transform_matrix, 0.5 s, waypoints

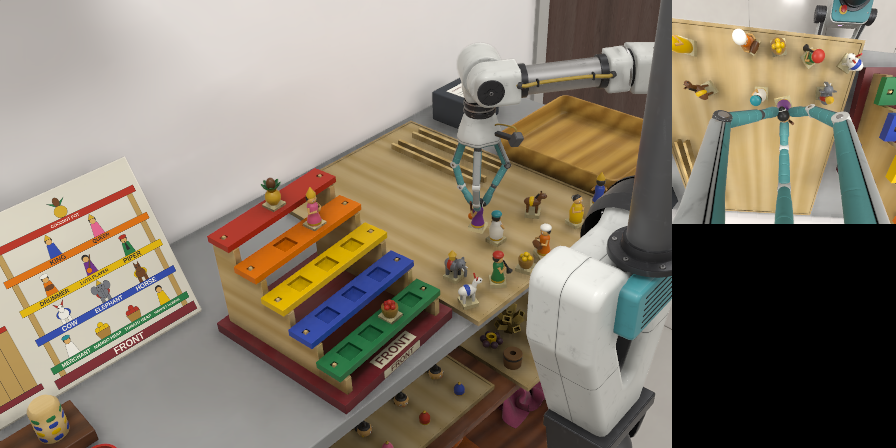R 479 -375 139, 0 0 -100, 46 89 0, 14, tips 0 -15 199, 12 7 199, -11 7 199. Base. Camera -304 687 1028, 62 -54 -57, -70 -71 -9
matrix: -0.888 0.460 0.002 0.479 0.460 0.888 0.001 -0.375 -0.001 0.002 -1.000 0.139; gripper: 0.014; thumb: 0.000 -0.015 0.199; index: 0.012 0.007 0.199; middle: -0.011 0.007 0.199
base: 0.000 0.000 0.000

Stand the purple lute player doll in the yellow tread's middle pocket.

matrix: -0.983 -0.184 0.001 0.489 -0.184 0.983 0.005 -0.335 -0.002 0.005 -1.000 0.193; gripper: 0.000; thumb: 0.000 -0.010 0.197; index: 0.004 0.003 0.196; middle: -0.003 0.002 0.196
